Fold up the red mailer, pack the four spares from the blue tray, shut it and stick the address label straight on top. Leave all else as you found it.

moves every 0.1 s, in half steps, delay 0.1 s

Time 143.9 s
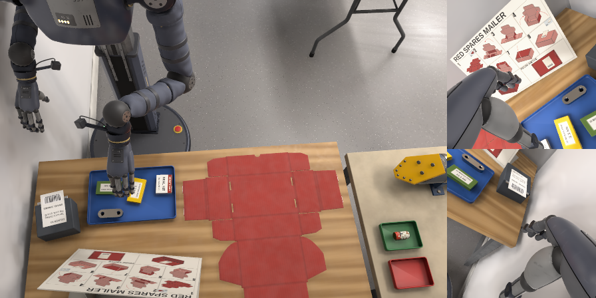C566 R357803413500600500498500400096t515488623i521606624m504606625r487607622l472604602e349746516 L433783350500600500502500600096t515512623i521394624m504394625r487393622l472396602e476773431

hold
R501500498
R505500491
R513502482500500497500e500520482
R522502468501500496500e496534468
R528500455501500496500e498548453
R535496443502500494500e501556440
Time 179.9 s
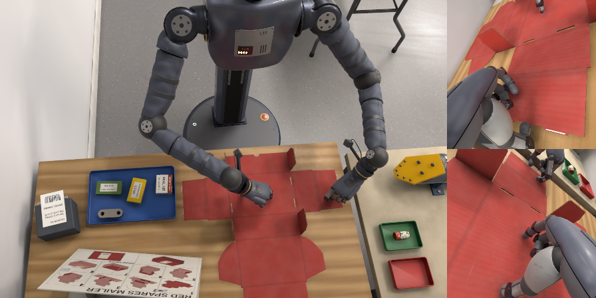C566 R544841352501600499600499491059t516495624i515594626m506544570r490540563l479540557e453790395 L616846357495600494577507564032t513486608i516422607m506457574r490459566l478460560e644798450

Rt499509501i501497500m500500497r500500497l500500498 L487474491
Rt498508501i500498500r500501498l500501498 L484468491t505496498
R489542501t498510501i500497500 L478466492t505495497
Rt499509502 L481468492t506495497
Rt499507501i500498500m500500501l500500501 L502486494t506495497
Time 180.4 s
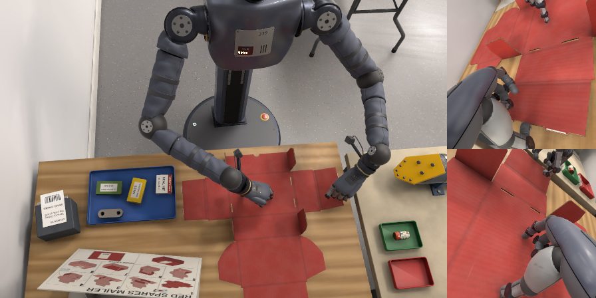C566 R544841352501600499600499491060t516494624i515594625m506544567r490541560l479541554e453790395 L615838357495600494577508563031t514486608i516422607m506457574r490459566l478460560e646796450

Ri501499500m500500502r500500501 L522506495t505496497
Rt499506501r500500502l500499502 L521526497
Rt499505501i500499501m500500503r500500503l501499502 L508540496t500500499
Rl501499502 L501546496t497503501
Ri500499501m500500502r500500502l501500502 L497542495
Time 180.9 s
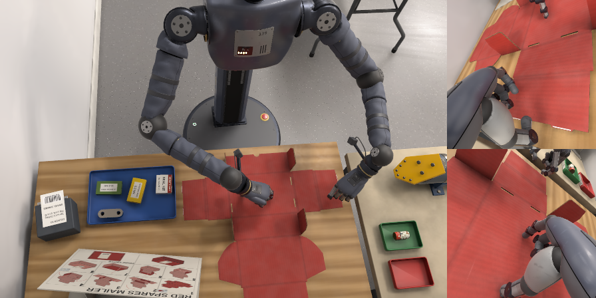C566 R543841352500600499600499490059t517495624i515595625m506544570r490541562l479540556e453790395 L617842357494600495577508563026t519480605i516422607m506457574r490459566l478460560e646796450

Rt498504501m500500502 L488528492t497503501
Rr500500502l500500501 L482512493
L484510494
Rt499506501i501497500r500499500 L490508494t501501500
Rt499509501i501495501m500500498r500500498l500500499 L492500494
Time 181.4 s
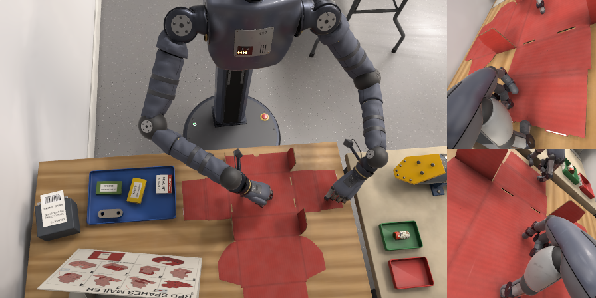C566 R544841352501600499600499490059t516495624i515595626m506544572r490541564l479540558e453790395 L616845357495600494577508564029t514484607i516422607m506457574r490459566l478460560e644798450

Rm500500497r500500497l500500498 L494488495
Rt499508501i500496501m500500497 L494474495
Rt498507501i500497500m500500498r500501498l501501498 L492464494
L490460494
Rt498506501 L485456493
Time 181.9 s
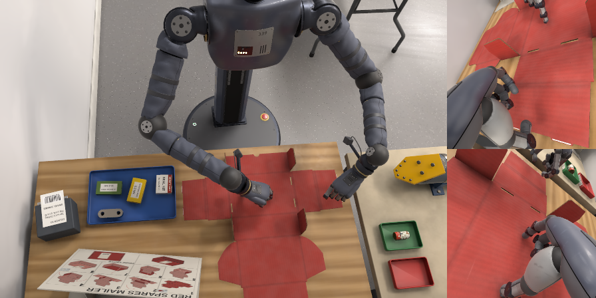C566 R543841352501600499600499490059t517495624i515595625m506544569r490541561l479540555e453790395 L613839357494600494577508564030t516484607i516422607m506457574r490459566l478460560e645797450

Rt498505501i500498501m500500501r500500501l500500501 L478454492
Rl500499501 L472452492
Ri500499501m500500502r500499502l500499502 L470452493
Rt498504501m500500502 L464452493
Rt498507501i500496500 L455452491
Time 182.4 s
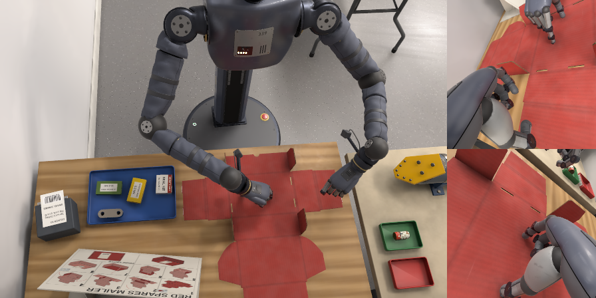C566 R543841352501600499600499490059t517495624i515595626m506544570r490541562l479540557e453790395 L606825356494600494577508564030t516484607i516422607m506457574r490459566l478460560e647794447

Rt498510501i500494500m500500499r500500499l500500499 L447456489
Rt499513501i501491501m500500497r500500497l501501498 L439460488
Rt499511501i501493501 L434468488
Rt499509501i501495501m500500497r500500497l501501498 L431474489
Rt498507501i500496501r500501498l500500498 L429480487
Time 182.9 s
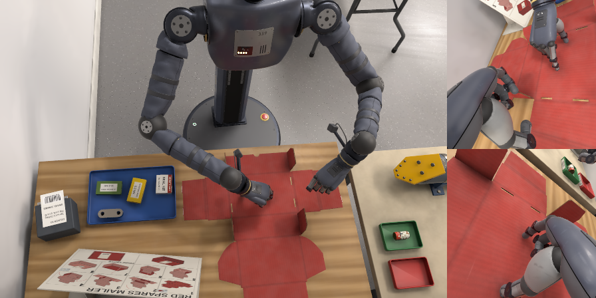C566 R543841352501600499600499490059t517495624i515595625m506544568r490541560l479540555e453790395 L590813355494600494577508564030t516484607i516422607m506457574r490459566l478460560e643794439

Rt499506501i500497501m500500499r500501500l500500499 L429490487
Ri500498500m500500501r500500502l500500501 L431502489
Rt498505501m500500503l500499502 L431508489
Ri500499500r499500503l500499503 L438508492e462516480
Rt498504501m500500503 L467492514
